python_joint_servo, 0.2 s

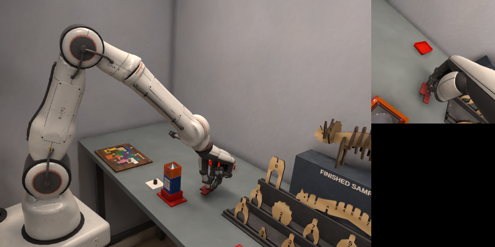R joints 26 12 123 48 20 -75, 584 -176 51, 1 0 -100, 100 -6 1, 1, tips 22 55 176, 34 76 178, 9 79 178, -14 58 88, -30 57 80. Torso joints 493. Base. Camera -255 -775 665, 70 62 -34, 67 -74 5
arm.servo_j([0.455, 0.206, 2.141, 0.843, 0.343, -1.315])
arm.gripper.move(0.001)
arm.move_thumb(0.022, 0.055, 0.176)
arm.move_index(0.034, 0.076, 0.178)
arm.move_middle(0.009, 0.079, 0.178)
arm.move_ring(-0.014, 0.058, 0.088)
arm.move_little(-0.030, 0.057, 0.080)
torso.move(0.493)
base.move(0.000, 0.000, 0.000)

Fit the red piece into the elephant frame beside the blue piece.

arm.servo_j([0.434, 0.184, 2.146, 0.799, 0.366, -1.292])
arm.gripper.move(0.000)
arm.move_thumb(0.022, 0.059, 0.175)
arm.move_index(0.034, 0.074, 0.177)
arm.move_middle(0.009, 0.076, 0.177)
